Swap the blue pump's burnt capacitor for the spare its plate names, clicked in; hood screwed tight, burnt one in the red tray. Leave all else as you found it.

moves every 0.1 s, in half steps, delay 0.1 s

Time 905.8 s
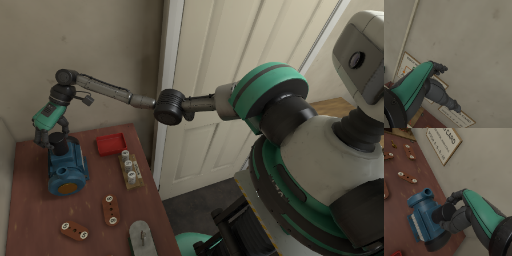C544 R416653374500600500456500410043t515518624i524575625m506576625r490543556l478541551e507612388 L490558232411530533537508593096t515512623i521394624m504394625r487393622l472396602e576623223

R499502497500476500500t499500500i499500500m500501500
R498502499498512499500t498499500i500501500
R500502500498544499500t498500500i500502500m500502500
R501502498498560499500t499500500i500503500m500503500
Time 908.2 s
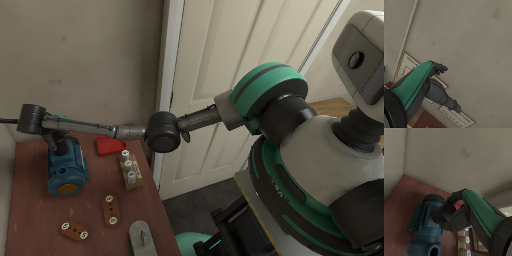C544 R416654374500600499479501598046t515516625i524577626m507578626r490541566l479539560e505612360 L490558232411530533537508593096t515512623i521394624m504394625r487393622l472396602e576623223

R501500498500398500500t505548479i497473493m499474490l501500497
R501500498499390502500r500500497
R501500498499388502500t505548478i497471491m500471489r500500497l501500497e545538572
R501500498502388501500t504544481i497473492m500473490r500500497
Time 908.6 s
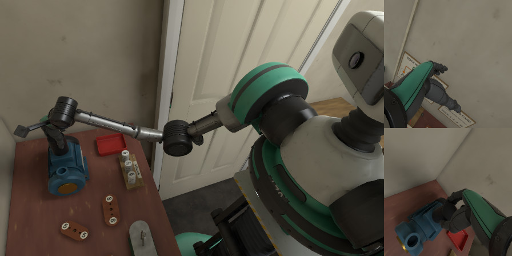C544 R416654374500600499418501557042t516520624i524576625m505577625r490540563l479540557e516628369 L490558232411530533537508593096t515512623i521394624m504394625r487393622l472396602e576623223

R499500497502388501500t503540485i498476494m500476492r500500497l500500498
R499500497500388500500t502534489i498480496m500479494r500500497l500500498
R499500497498388499500t501529492i498483497m501483496l500500498
R499500497497388501500t501525494i498486497m500485496r500501497l500501498
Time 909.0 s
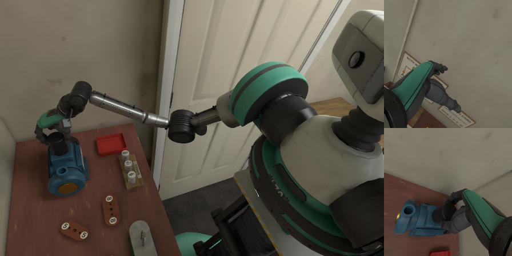C544 R416653374501600501402501479042t515518624i525575625m506576625r490540559l479540554e520628384 L490558232411530533537508593096t515512623i521394624m504394625r487393622l472396602e577623223

R501500498497388501500t502522495i498489498m500487497l500501498
R501500498499402502500t502519496i498491498m500489497
R498500499499418502500t502521496i498490498r499501499l500501499
R498500499500428500500t502528493i499487497m500486496r499502499
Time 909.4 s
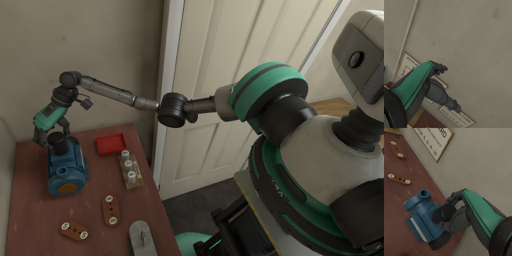C544 R416653374500600500444500417043t515516624i524574625m506575626r490541557l479541552e510616389 L490558232411530533537508593096t515512623i521394624m504394625r487393622l472396602e577623223

R500500500500448500500t503538488i498482496m500482494
R500500500499472502500t503542486i498480495m500480493
hold
Rt502540487i498481495
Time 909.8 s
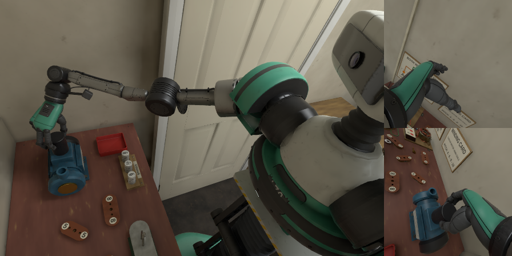C544 R416653373500600499473499404042t515517624i524574625m506574625r490543556l478541551e501601386 L490558232411530533537508593096t515512623i521394624m504394625r487393622l472396602e576623223

Rt502537488i497482496m500482494
Rt502534490i497484496m500483495
Rt502531492i497486497m500485496
Rt502529493i498487497m500486496
Rt501518497i499492499m500491498
R500500500500504500500t500503500i500498500m500498500
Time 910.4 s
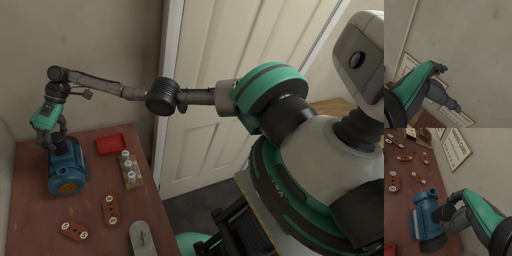C544 R416653373500600499472499404043t515517624i524574625m507575626r490543556l478541551e501601386 L490558232411530533537508593096t515512623i521394624m504394625r487393622l472396602e576623223

R500500500500506500500t500499500i500501500m500501500
R500500500500506500500t500499500i500502500m500501500
R500502500500518500500t500499500i500502500m500502500
R500502500500544500500t501499500i500503500m500503500
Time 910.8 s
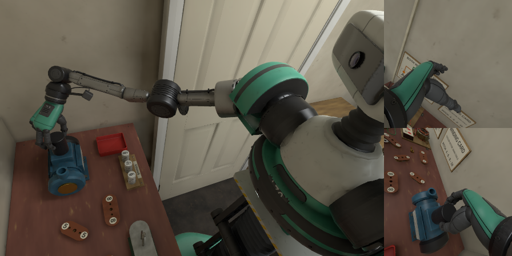C544 R416653373500600500468500405048t514514624i525576626m507576626r490543556l478541551e502603387 L490558232411530533537508593096t515512623i521394624m504394625r487393622l472396602e576623223

R501500498498566499500t501495500i500506500m500506500r500499502l500499502
R503498499498580499500i499505500r500499504l501497503e559580507
R503498499500596500500t500498500m500503499r500497505l501498505
R501500498500606500500t500501500r500499506l500499503
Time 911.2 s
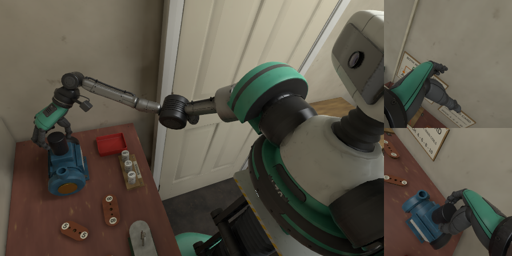C544 R416653374500600500426500433057t515509625i524581626m507582626r490541559l479539554e512618390 L490558232411530533537508593096t515512623i521394624m504394625r487393622l472396602e576623223

R499498497500610500500t500502500l500500502
R499498497500610500500r500501503l500500502
R499498497500610500500t500501500r500500502
R499500497500610500500r500500502l501500502
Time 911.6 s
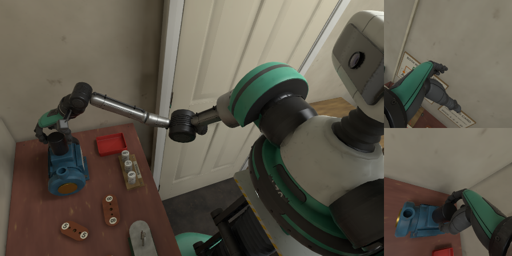C544 R417653374500600499400500507056t515511625i524582626m507582625r490541564l478539557e521629385 L490558232411530533537508593096t515512623i521394624m504394625r487393622l472396602e576623223

R498498499501610498500l501500502
R498498499501610498500
R498498499501610498500l500500501
R498496499501604498500
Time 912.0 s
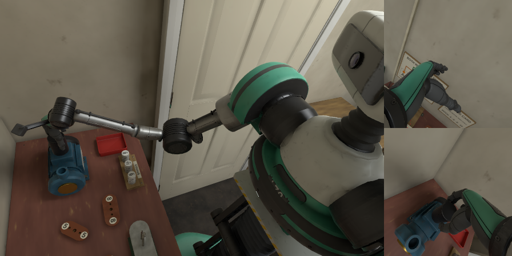C544 R416654374499600498436501577056t515511625i524582626m507582625r490541566l479539559e516627371 L490558232411530533537508593096t515512623i521394624m504394625r487393622l472396602e576623223

R498496499502592497500
R498496499502582497500
R500496500501562498500t500505500i500494500m500495500
R503496499501534498500t500511500i500490500m500489500
